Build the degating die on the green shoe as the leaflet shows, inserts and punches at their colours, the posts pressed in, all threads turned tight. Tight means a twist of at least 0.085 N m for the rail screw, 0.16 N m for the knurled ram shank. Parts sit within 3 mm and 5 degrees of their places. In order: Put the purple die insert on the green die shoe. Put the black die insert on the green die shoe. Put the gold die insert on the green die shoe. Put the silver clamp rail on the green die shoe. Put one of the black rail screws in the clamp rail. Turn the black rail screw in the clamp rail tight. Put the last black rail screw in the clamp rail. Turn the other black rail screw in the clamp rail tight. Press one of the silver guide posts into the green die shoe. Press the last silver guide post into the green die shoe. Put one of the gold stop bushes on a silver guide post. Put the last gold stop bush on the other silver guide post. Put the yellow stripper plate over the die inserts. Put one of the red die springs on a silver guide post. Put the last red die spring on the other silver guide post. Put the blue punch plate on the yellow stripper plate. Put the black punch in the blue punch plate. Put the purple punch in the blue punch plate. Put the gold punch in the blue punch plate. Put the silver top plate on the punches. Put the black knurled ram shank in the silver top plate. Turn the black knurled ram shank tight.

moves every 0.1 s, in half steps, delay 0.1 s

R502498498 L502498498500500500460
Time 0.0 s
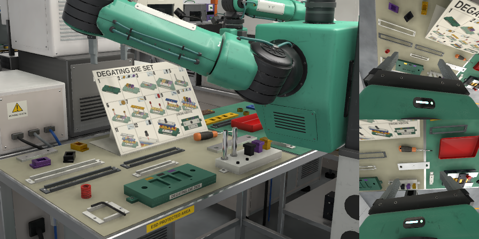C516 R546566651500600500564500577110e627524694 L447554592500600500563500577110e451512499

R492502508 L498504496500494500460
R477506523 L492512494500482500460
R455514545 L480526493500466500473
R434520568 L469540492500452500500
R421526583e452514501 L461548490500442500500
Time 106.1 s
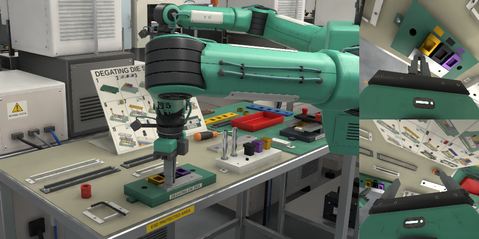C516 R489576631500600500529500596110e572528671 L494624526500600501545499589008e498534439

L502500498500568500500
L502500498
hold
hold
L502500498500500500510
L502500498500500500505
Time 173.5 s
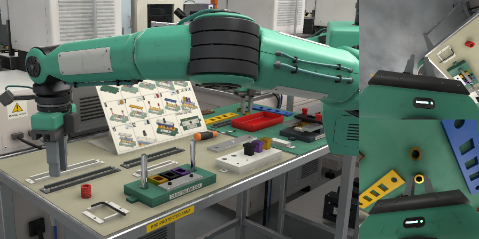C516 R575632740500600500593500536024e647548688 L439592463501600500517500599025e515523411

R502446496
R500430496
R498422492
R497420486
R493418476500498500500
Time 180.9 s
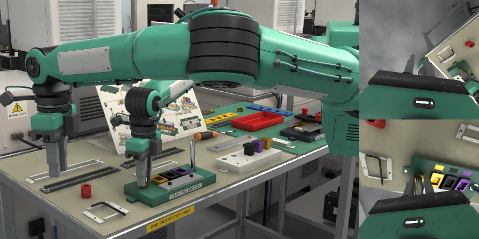C516 R476625526500600500540500591024e528553601 L439592462501600500517500599025e516522411

hold
hold
hold
R504492500
R504472500
R504450502
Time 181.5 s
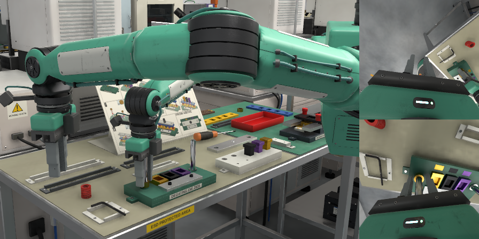C516 R476624526500600500540500591035e528552601 L439592462501600500517500599025e516522411

R502432504
R502422504
R507416510500502500500
R511418523500504500506
R523428553500506500500
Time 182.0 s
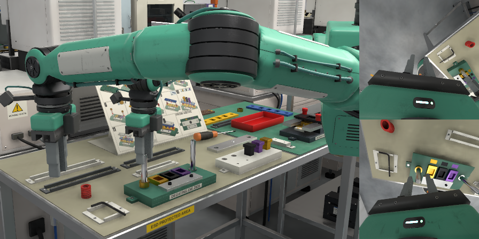C516 R477607527500600500541500591035e528543603 L439592462501600500517500599025e516522411

R535446584500510500500
R545470612500514500500e530474608
R550488625500516500500
R552496631500518500500
R554500631500518498500
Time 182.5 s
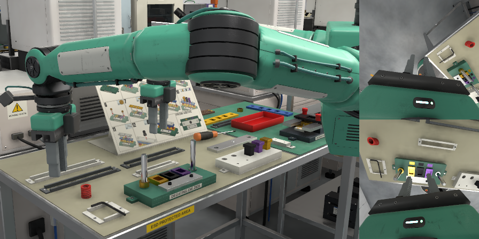C516 R486595550499600500550500587041e536534628 L439592462501600500517500599025e515522411

R556500631500518498500
R554500631500518500500
R554500631500516500500
R554502633500516498500e590500593
R554502631500518498500
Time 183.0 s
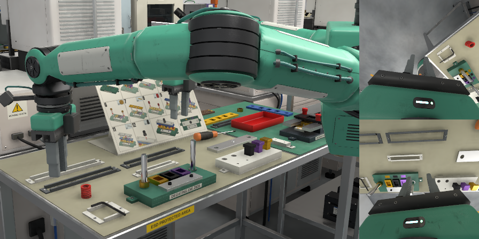C516 R500594585499600500563501577041e556535659 L439592462501600500517500599025e516522411

R554500631502518498500
R554500631502518500500
R554498631500516500500
R554498629500516498500e611506553
R554500629500518498500
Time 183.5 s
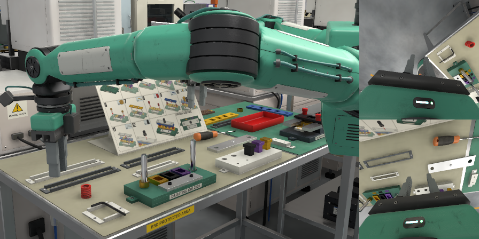C516 R515595620499600500575501566041e586537681 L439592462501600500517500599025e516522411

R552500627502518500500
R552500629502516500500
R552498629500516500500
R554498629500518500500
R554498627502518500500
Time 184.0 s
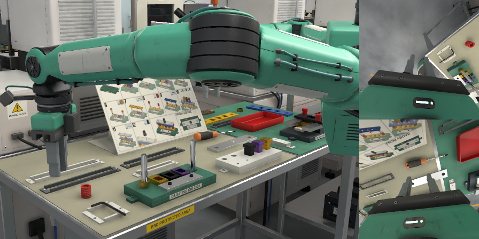C516 R530595655499600499585501553041e616541690 L439592463501600500517500599025e515522411

R552498627502516500500
R552498627500516500500
R552498627500518500500
R552498627502518500500
R552500627502516500500
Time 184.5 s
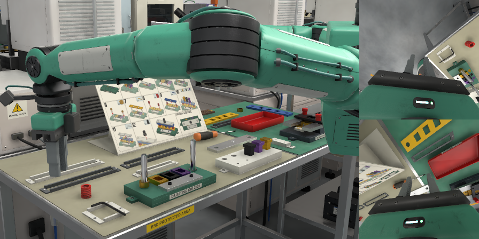C516 R544595690499600499592501538041e638544690 L439592463501600500517500599025e515522411

R552498627502516500500
R550498627500518500500
R552498627500518500500
R550500625502516500500
R547508623502516500500e480492503 Le498500504
